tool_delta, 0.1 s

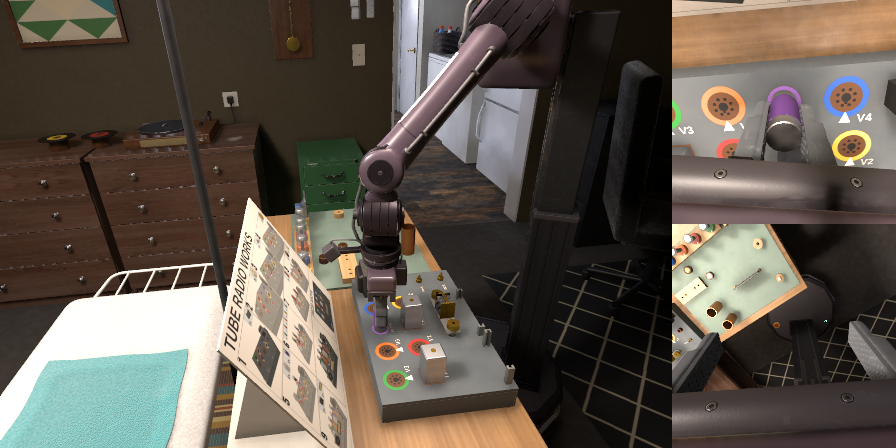R 72 20 1226, 0 100 0, 37 0 93, 110. L 60 516 616, 0 100 0, 6 0 100, 24. Base. Camera 595, -2 46 89, 100 5 0

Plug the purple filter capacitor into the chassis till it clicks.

R501498501500500500500 L500500502500500500512 B500500500
